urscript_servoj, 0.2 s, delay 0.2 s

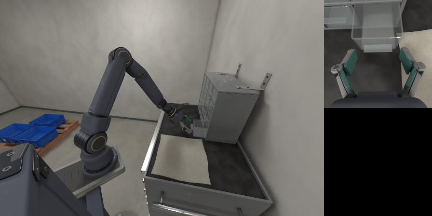R joints -28 33 -21 119 87 -30 142, 592 -60 1003, 55 -55 -63, -70 -71 0, 85. Camera 161 -386 1432, 49 71 -50, 82 -57 0
servoj([-0.4842, 0.5763, -0.3704, 2.0789, 1.5170, -0.5187, 2.4860])
rq_move(28)

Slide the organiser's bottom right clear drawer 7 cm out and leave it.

servoj([-0.5015, 0.5184, -0.3649, 2.1244, 1.5044, -0.5138, 2.4617])
